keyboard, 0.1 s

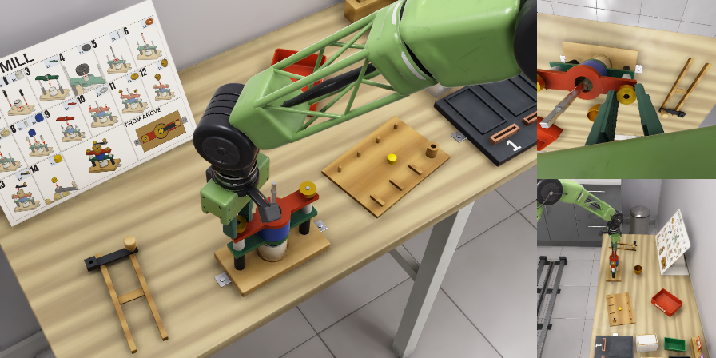R -42 958 636, 0 100 0, -59 0 -81, 28. Base. Camera 1099, 1 79 61, 100 -1 0

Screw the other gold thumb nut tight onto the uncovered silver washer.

> f1 x8
